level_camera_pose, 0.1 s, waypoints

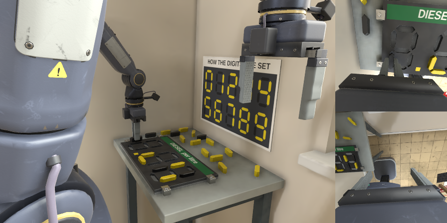R 170 82 383, 0 100 0, 44 0 -90, 110. L -119 321 873, 1 100 4, 41 3 -91, 13. Base. Camera 360, 0 25 97, 100 0 0
R543521346500600500544500410110 L470580468501600504541503409013 B500500500

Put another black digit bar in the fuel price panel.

L470580468500600505542504410000
